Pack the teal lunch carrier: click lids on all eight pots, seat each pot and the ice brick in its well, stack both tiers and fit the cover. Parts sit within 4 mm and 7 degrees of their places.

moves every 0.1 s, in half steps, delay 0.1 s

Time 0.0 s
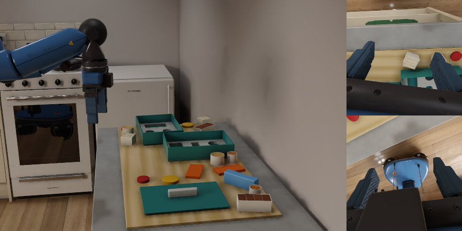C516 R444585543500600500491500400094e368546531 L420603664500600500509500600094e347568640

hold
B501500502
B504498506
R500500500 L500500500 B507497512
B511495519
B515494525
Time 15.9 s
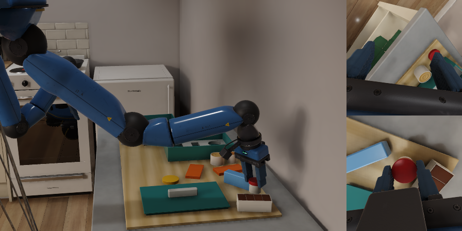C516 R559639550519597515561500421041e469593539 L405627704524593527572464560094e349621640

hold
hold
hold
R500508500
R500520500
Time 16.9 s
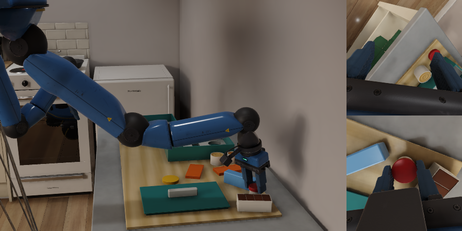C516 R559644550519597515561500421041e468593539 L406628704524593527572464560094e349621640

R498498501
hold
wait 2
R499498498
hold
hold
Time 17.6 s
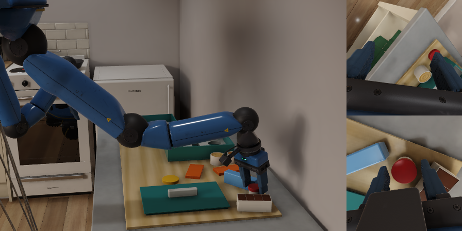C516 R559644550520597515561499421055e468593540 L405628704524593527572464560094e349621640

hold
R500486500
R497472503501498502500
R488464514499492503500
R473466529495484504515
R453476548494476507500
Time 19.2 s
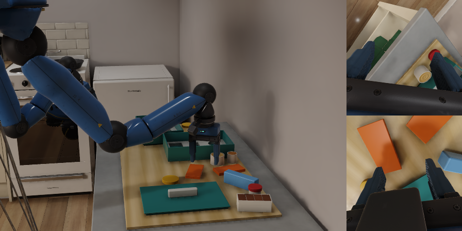C516 R522639591502600503596499471070e451605559 L405628704524593527572464560094e349621640

R487526514496488502500
R497516503
hold
hold
hold
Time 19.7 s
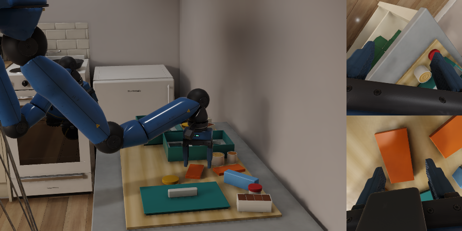C516 R518645595500600500598500480070e448606561 L406628704524593527572464560094e349621640

hold
R491504504
R486508508
R488518507
R493526505
R496524502
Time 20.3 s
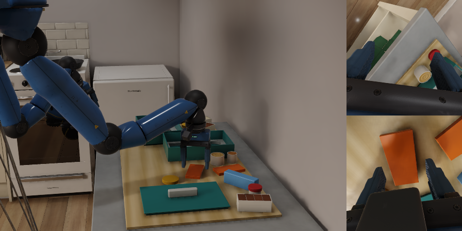C516 R516647597500600500598500480070e447607562 L405628704524593527572464560094e349621640

R500516500501502502460
R500510500501502502460
R500506500500500500460
R499504498500500500460
R499500498500500500460
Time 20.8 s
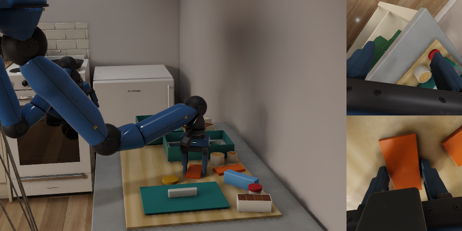C516 R516652597500600500598500479050e446608561 L405628704524593527572464560094e349621640

R500500500500500500490
R500500500500500500490
R500500500500500500490
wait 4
R500488500500502500500
R499476498500506500500
R506462493500516500500
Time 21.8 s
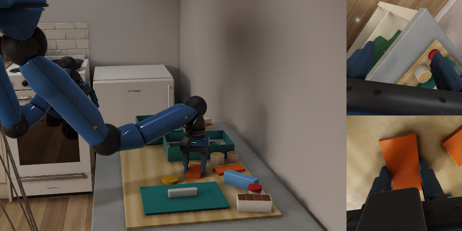C516 R516651597500600500598500479049e446608561 L405628704524593527572464560094e349621640

R513456484500526500500
R523458473501532497500
R529466461502534495500
R534474453503536497500
R538480451502536499500
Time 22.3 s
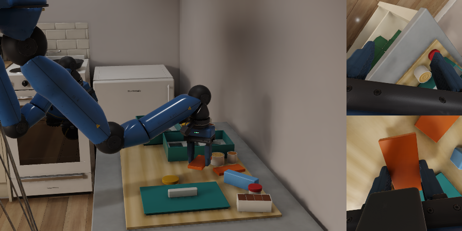C516 R520640591502600501589499455049e450606560 L405628704524593527572464560094e349621640

R540486450499536503500
R540490450497536503500
R540494450499536503500
R541494448498536501500
R541496448500536500500
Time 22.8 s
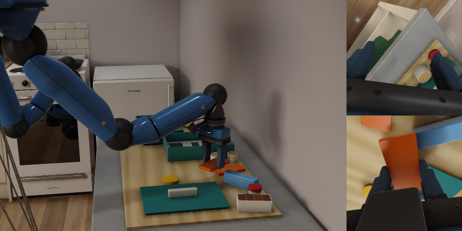C516 R531637577500600500568500427049e458601555 L405628704524593527572464560094e349621640

R539498448500538500500
R541498448500538500500
R541498448500536500500
R539500448499536498500
R539498448499538498500
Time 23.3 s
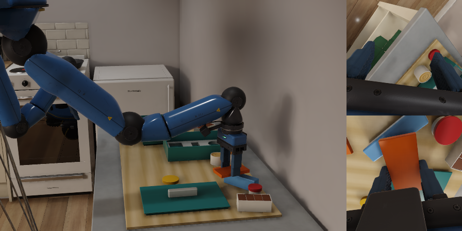C516 R543636562499600500538501407049e466594549 L405628704524593527572464560094e349621640

R541498448500538500500
R539498448500536500500
R535498455499532498500
R530500463499526498500
R521498473500520500500
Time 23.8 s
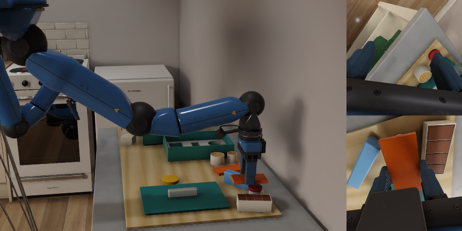C516 R553636548500600500504500400049e474585543 L405628704524593527572464560094e349621640

R514498483500512500500
R507498491
hold
hold
R498500501
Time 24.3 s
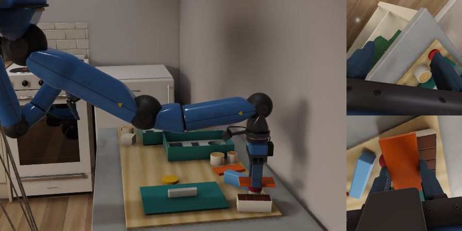C516 R557636544500600500494500400049e477581541 L405628704524593527572464560094e349621640

R497500499500502500500
R495500489
R494500476
R489506464
R485510456
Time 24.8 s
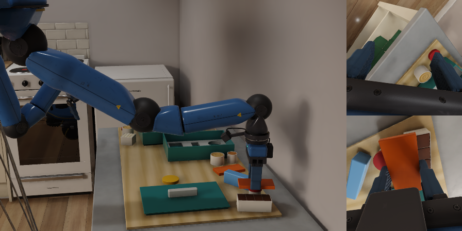C516 R556637540500600500493500400049e476582539 L405628704524593527572464560094e349621640

R488518466
R495522483
R498520494
R500516500
R500516500
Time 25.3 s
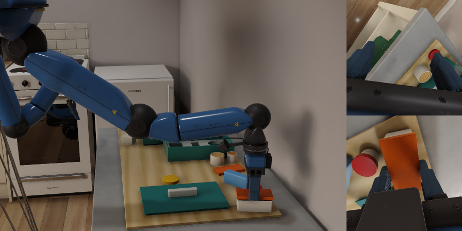C516 R554642534499600500493500400049e474586536 L405628704524593527572464560094e349621640

R500516500
R500516500
R498520501
R498528501500500500500
R497534499
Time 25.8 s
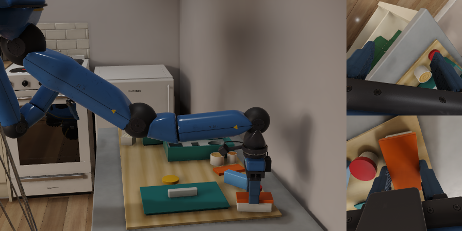C516 R554644534501600500493500400049e474585536 L405627704524593527572464560094e349621640

R498534501
R498532501
R498520501
R498508501
R498496501
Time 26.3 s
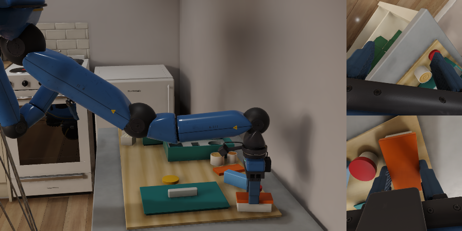C516 R554644534501600500493500400049e474585536 L405628704524593527572464560094e349621640

R498486501
R498474501
R500468500
R499480498
R499492498
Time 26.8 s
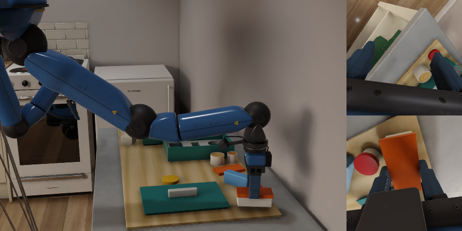C516 R554640534500600500493500400049e474586536 L405627704524593527572464560094e349621640

hold
hold
R498508501
R498516501499500498500
R500520500
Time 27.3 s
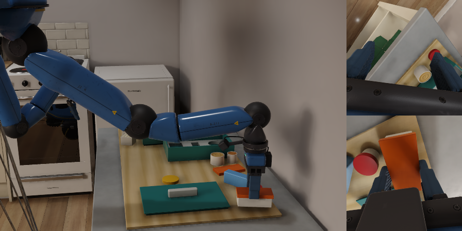C516 R554641534500600500493500400049e474586536 L406627704524593527572464560094e349621640

R500518500
R500512500
R500508500502500499512
R500502500
R500500500
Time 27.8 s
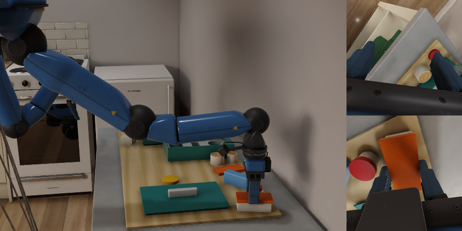C516 R554644534501600501493501400049e474586536 L405627704524593527572464560094e349621640

hold
hold
hold
hold
hold
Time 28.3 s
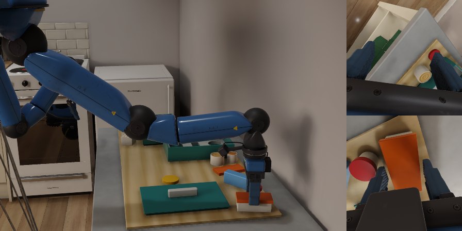C516 R554644534501600500493501400061e474587536 L405628704524593527572464560094e349621640

hold
R500486500
R498470501
R489464509499498498500
R474466520498496496506
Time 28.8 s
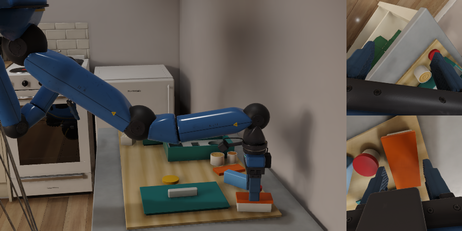C516 R554640534501600500493501400061e473587536 L406628704524593527572464560094e349621640

R453476538499494494500
R434484554499494492500
R423492564499492492500
R418496568501492491500
R418500568502492488500
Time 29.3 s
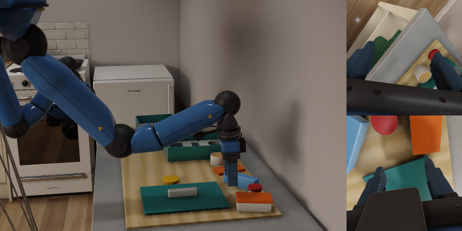C516 R538635548509600500499500400067e459602541 L405628704524593527572464560094e349621640

R418504568502492488500
R418506568502492488500
R416508569502492490500
R416512569501490493500
R420516567501490493500
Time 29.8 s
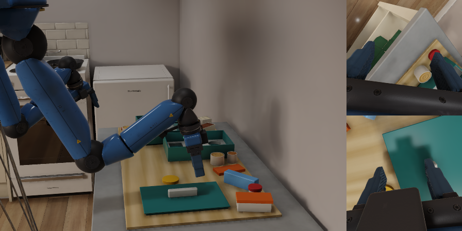C516 R515636566520598502507501400067e437615547 L405628704524593527572464560094e349621640

R429522559500492496500
R444528546499494498500
R464530528
R482526514502496499500
R493516505
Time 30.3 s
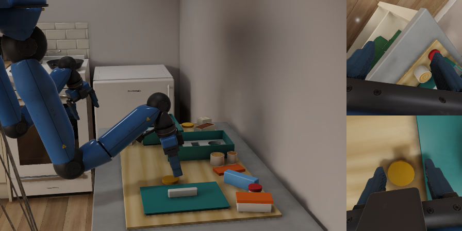C516 R500643579524597503513500401067e421621548 L405628704524593527572464560094e349621640

hold
hold
hold
R489500505
R478504509
R480518509
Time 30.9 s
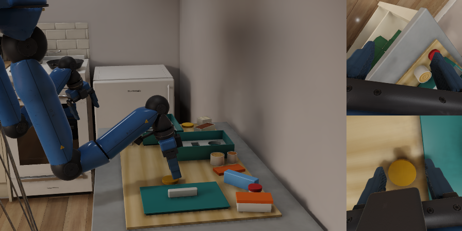C516 R498644580524597504514501401067e419621547 L405628704524593527572464560094e349621640

R487528506
R493526503
R496518500499500498460
R499512498499500498460
R502506499500500500460
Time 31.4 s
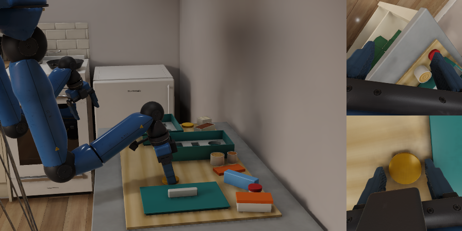C516 R495650581524597503514500401067e414622545 L405628704524593527572464560094e349621640

R500502500
R500500500500500500460
R500500500500500500490
R500500500500500500490
R500500500500500500490
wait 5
R500488500
